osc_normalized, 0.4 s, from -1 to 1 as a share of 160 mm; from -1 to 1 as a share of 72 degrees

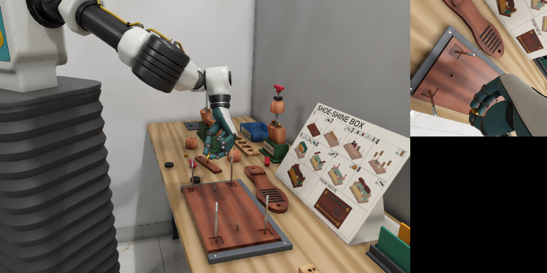R 216 -471 166, -62 28 -74, 36 -73 -58, 5, tips 16 36 124, 24 58 125, 6 55 125, -10 43 56, -22 42 51. Base. Camera -565 -940 536, 80 50 -33, 53 -85 -1

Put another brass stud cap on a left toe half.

[0.360, 0.413, 0.128, 0.206, -0.117, 0.323, 1.00, 0.000, 0.000, 0.000, 0.000, 0.000, 0.000, 0.000, 0.000, 0.000, 0.000, 0.000, 0.000, 0.000, 0.000, 0.000, 0.000, 0.000, 0.000]
